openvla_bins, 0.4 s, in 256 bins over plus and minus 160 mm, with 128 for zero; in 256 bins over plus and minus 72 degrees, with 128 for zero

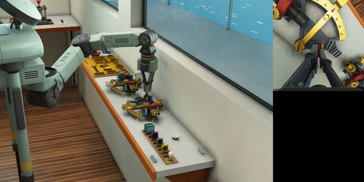R 51 -13 1795, -1 92 39, -90 -18 41, 3. Base. Camera 776, 1 -92 -38

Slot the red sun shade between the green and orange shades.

128 133 130 128 128 128 0 128 128 128
